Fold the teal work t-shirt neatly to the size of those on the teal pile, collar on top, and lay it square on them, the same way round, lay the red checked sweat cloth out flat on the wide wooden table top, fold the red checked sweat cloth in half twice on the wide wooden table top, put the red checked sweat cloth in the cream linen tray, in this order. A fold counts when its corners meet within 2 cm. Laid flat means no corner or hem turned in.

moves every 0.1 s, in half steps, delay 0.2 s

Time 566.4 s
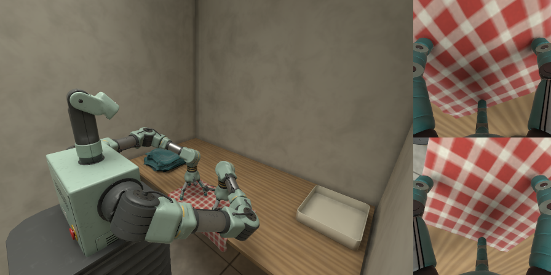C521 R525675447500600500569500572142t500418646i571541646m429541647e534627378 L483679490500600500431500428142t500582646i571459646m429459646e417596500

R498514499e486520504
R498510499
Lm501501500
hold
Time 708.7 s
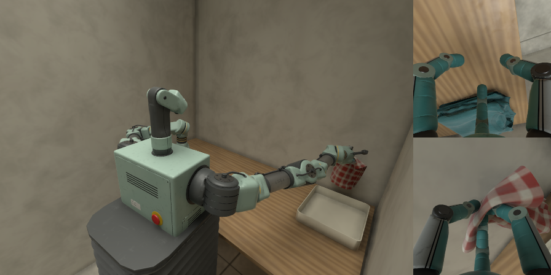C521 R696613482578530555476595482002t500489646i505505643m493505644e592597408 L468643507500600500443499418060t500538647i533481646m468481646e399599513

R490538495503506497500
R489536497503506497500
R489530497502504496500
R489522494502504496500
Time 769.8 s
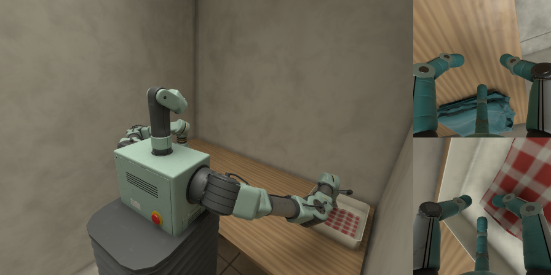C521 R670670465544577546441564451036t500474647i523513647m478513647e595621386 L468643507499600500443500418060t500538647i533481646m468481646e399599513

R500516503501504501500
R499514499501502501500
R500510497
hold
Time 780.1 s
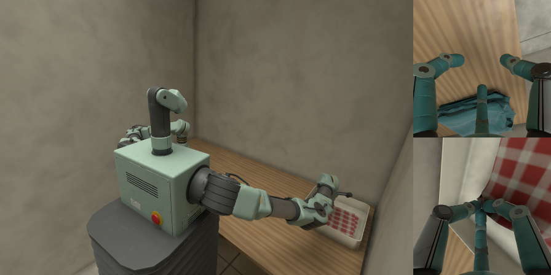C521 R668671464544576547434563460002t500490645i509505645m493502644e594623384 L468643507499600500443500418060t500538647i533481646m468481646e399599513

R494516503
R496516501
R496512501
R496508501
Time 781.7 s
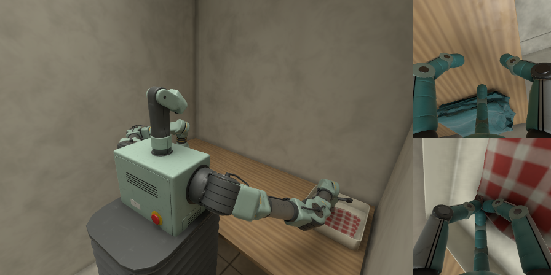C521 R670677463544576547434563460003t500490645i509505645m493501644e593625385 L468643507500600500443500418060t500538647i533481646m468481646e399599513

hold
R497494497
hold
R497492497
R500492497
R500494494
R502494493
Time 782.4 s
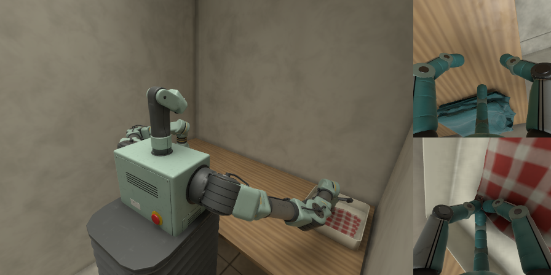C521 R670676462544577547433563460003t500490645i509505645m493501644e594625385 L468643507499600500443499418060t500538647i533481646m468481646e399599513

R502496493
R502496493
R502496493
R500496492
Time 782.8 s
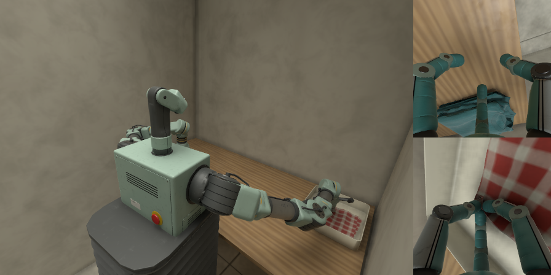C521 R670676462544577547433563460002t500490645i509505645m493501644e594624385 L468643507499600500443500418060t500538647i533481646m468481646e399599513

R500496492
hold
hold
hold
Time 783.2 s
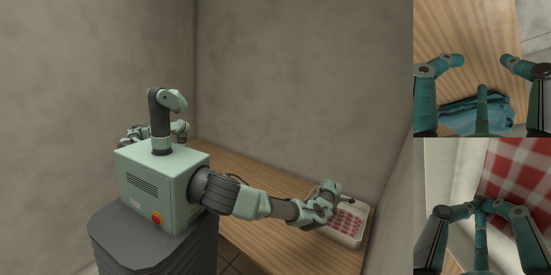C521 R671676461544576547433563460002t500490645i509505645m493501644e594624384 L468643507499600500443500418060t500538647i533481646m468481646e399599513

R496498498
hold
R493500498
hold
R494498503t500503498i494497497m504501498
R494494505t500497500i501501500m497505501
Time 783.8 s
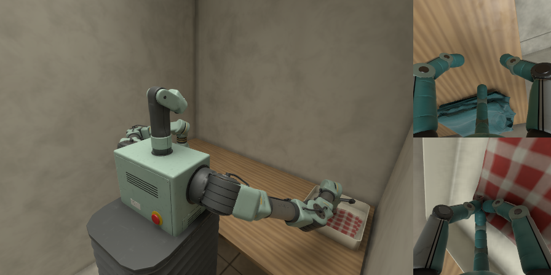C521 R671676461544576547433563460002t500490645i509505645m493501644e594624384 L468643507499600500443499418060t500538647i533481646m468481646e399599513

R494492508t500493501i506504501m492507502
R495492507t500493502i507504502m492507503
R497492506t500492501i508505501m492506502
R496492504i506504501
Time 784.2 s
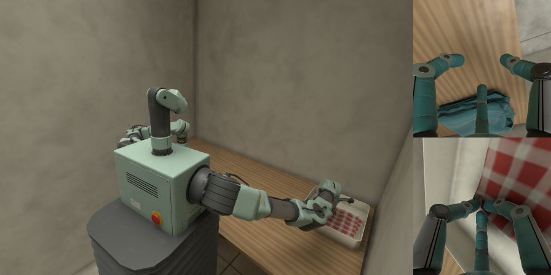C521 R670676462544576547433563460012t500485646i511507645m488506645e594624384 L468643507499600500443499418060t500538647i533481646m468481646e399599513

R496494504t500495500i508504501m495503500
R496494504i508504501
R496494504t500496500i509505500m496502500
R497494503t500496500i509505500m496502500
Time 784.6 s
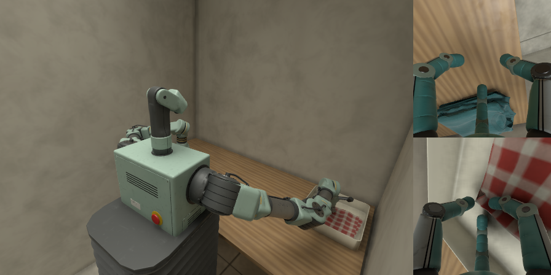C521 R670675463544576547434563460027t500478646i518510646m481511646e594624386 L468643507499600500443500418060t500538647i533481646m468481646e399599513

R496494504t500496500i509506501m496502500
R496494504t500495500i508506501m496503500
R496494504t500496500i508506501m496502500
R496494504t500495500i508507501m495503500
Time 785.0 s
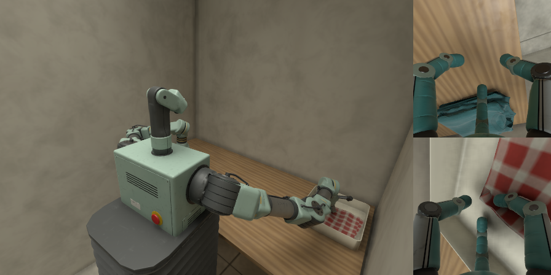C521 R670675464544576547434563460039t500473646i526514646m477513646e594624387 L468643507500600500443500418060t500538647i533481646m468481646e399599513

R496494504t500496500i508506501
R496496504i506506501
hold
hold
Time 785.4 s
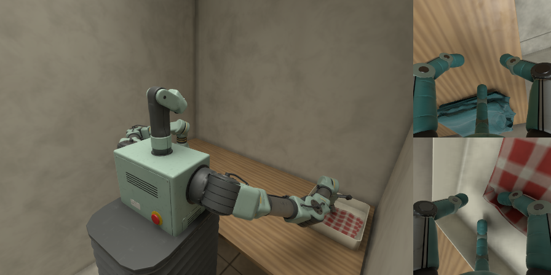C521 R670674465544577547434563460051t500467646i531517646m472516646e593623388 L467643507500600500443500418060t500538647i533481646m468481646e399599513

Ri502504502
hold
Ri501504502
Ri500504501
R499496499500500500500
R499490499i500503501
R499482496499498499500i500503501
R500472492499496499500i499502501
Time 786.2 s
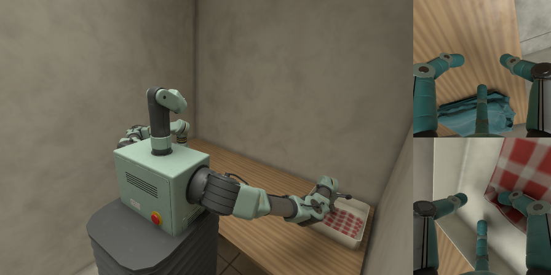C521 R670674465544577546434563460052t500467646i531517647m471517646e593623388 L467643507500600500443500418060t500538647i533481646m468481646e399599513

R501464486499494496500i498500500
R504460480499494496500i498497499
R504460472496492496500
R504464466496492496500
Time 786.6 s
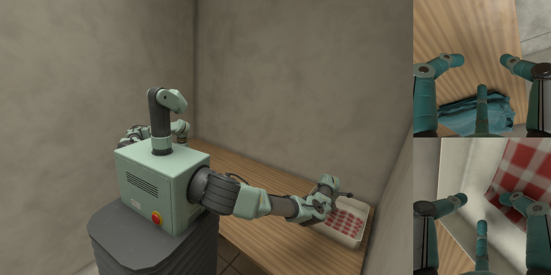C521 R670671465544577546435563458052t500467646i530520648m471517646e594622387 L468643507499600500443499418060t500538647i533481646m468481646e399599513

R506468462496492496500
R506476459496492496500
R508482455496494496500
R506490454496494496500
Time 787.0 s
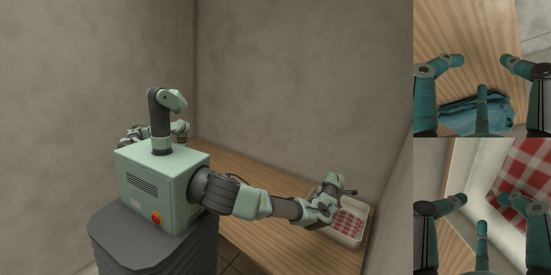C521 R671665460544577547439564454051t500467646i529517647m471517646e596621381 L468643507500600500443500418060t500538647i533481646m468481646e399599513

R506498454496494496500
R508504455496492496500
R509506459497492497500t500499500m499500500
R509510459496494496500
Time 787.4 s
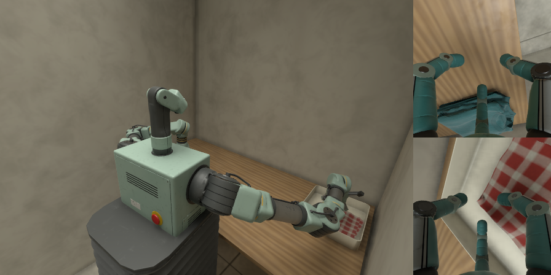C521 R673664452545577546442564450051t500467646i529517647m471517646e598620374 L468643506499600500443500418060t500538647i533481646m468481646e399599513

R507508466497494497500
R504508475497496497500
R502504482
hold
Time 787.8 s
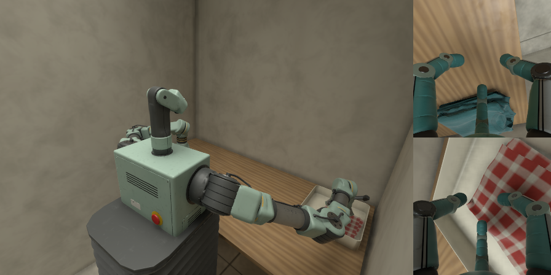C521 R674666446544577546446564446052t500466646i529517647m471517646e598621368 L468643506499600500443499418060t500538647i533481646m468481646e399599513

hold
hold
R497496500t500497500i503501500m498502500
R499496501t500496500i504502500m496503500
R501496504501500499500t500495500i505502500m496503500
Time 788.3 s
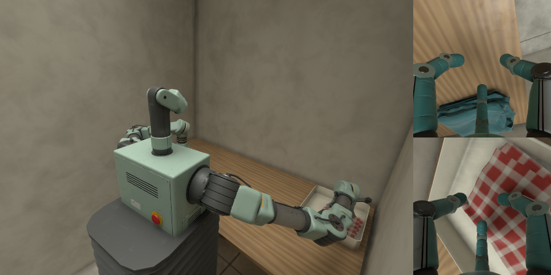C521 R675667444544577547446564445052t500466646i529517647m471517646e598621367 L468643506499600500443499418060t500538647i533481646m468481646e399599513

R501496507m497502500
R502496509t500496500i504502500m496502500
R502496509501500499500t500496500m496502500
R504496510t500495500i504503500m495503500
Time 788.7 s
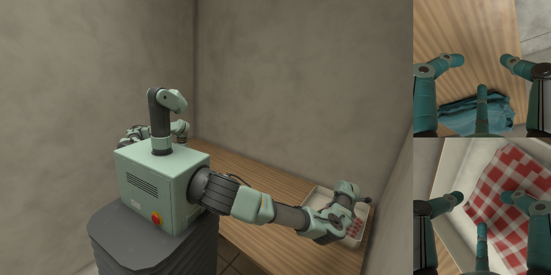C521 R676667445544576547447565445062t500461646i534519647m466520647e598621368 L468643506499600500443500418060t500538647i533481646m468481646e399599513

R504496510
R505496512501500499500t500495500i505503500m496502500
R504496510502500496500m497502500
R505496512t500495500i505503500m495503500
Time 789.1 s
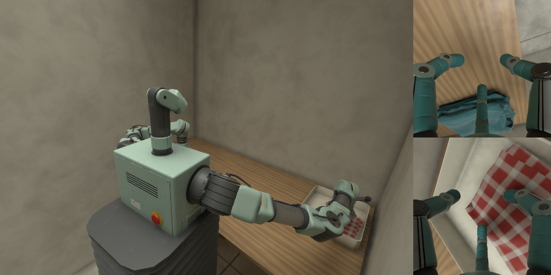C521 R677667446545576547447565446073t500455646i538522647m462522647e598621371 L468643506499600500443500418060t500538647i533481646m468481646e399599513

R504496510
R504496510501502499500t500495500i505503500m495503500
R502496511
R504496510501502499500t500495500i505502500m496502500
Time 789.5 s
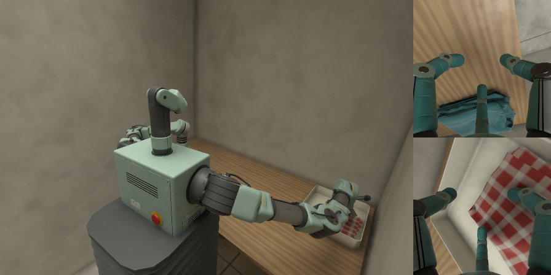C521 R678666448546575548448566446084t500450646i543525647m457525647e598620373 L468643506499600500443500418060t500538647i533481646m468481646e399599513

R505494512i503502500m497502500
R505494509503502497500t500495500i505503500m495503500
R504496510i503502500
R504496510t500495500i505503500m495503500
